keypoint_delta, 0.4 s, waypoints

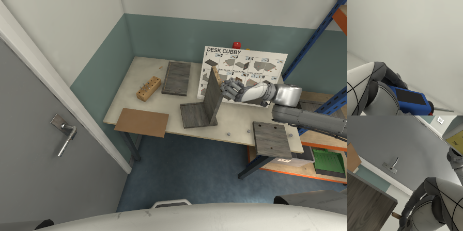R 200 458 467, -69 -1 72, -72 -9 -69, 0, tips 18 42 123, 20 59 124, 7 48 70, -11 45 62. L -29 -180 599, -57 59 57, -8 65 -75, 35, tips 14 -24 133, 23 -75 136, 7 -75 136, -12 -67 132. Base. Head -5 56. Camera 1570, 0 83 56, 100 0 0

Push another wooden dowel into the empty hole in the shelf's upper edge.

R499502500t501506498i501495498m500500500r500500500 L500499499501491512498510490t511441466i498536484m499522491r501506498 B500500500
